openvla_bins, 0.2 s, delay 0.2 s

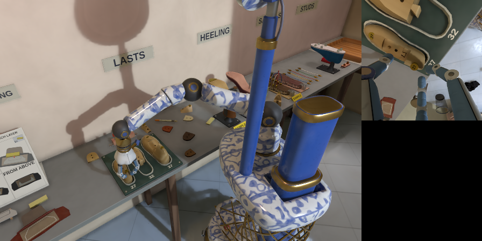R -242 237 1109, -4 80 59, 55 51 -66, 55, tips 0 -71 145, 15 9 146, -15 9 147. Base. Camera 922, -5 -80 -59

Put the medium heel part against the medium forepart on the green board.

128 124 125 128 128 128 90 128 129 128 128 128 128 128 128 128 128 128 128
